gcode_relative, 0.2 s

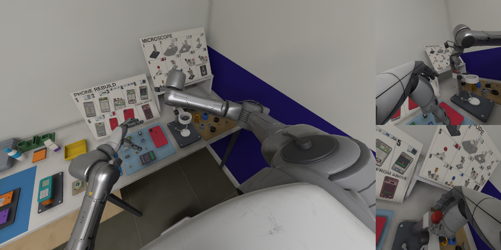R 699 -281 205, -1 -1 -100, 89 -46 0, 37, tips 14 24 134, 26 77 135, 6 77 135, -11 44 70. L 553 -30 222, 19 -66 -73, -80 33 -50, 104, tips 9 10 133, 25 -112 135, 7 -113 135, -11 -113 131. Base. Head -29 50. Camera 124 -37 741, 56 -31 -77, -49 -87 0

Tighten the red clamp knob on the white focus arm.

T1 G91 G1 X-1.3 Y-1.5 Z-0.3 A-0.1 B-0.1 C23.5 S36.7
T2 G91 G1 X-0.5 Y-1.2 Z0.2
